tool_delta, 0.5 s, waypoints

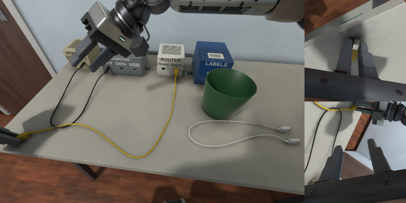R -155 180 285, -77 61 -19, -41 -71 -57, 41. L -400 370 194, 19 97 17, -66 0 75, 12. Base. Head -9 47. Camera 1187, 0 74 68, 100 0 0

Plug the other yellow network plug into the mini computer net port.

R500502546 L538499488500500500488 B500500500 E500500
